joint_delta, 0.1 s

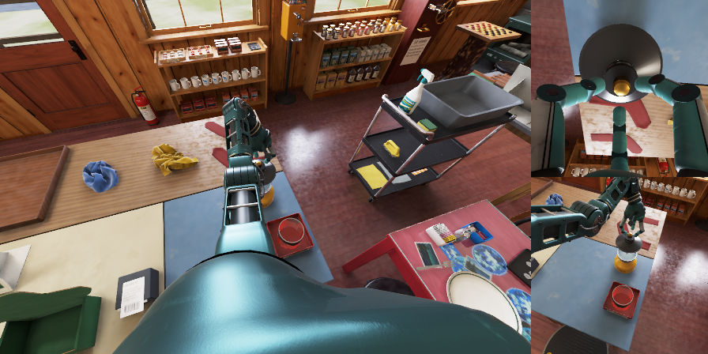R joints 9 55 50 -42 -112 -88, 605 -156 1098, 0 0 -100, 43 90 0, 43, tips 0 -29 152, 27 15 152, -25 15 152. Torso joints 825. Camera 99 -22 1710, 55 -18 -81, -31 -95 0

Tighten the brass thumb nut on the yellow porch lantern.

R512482583485493403534t500481500i515509500m483510500
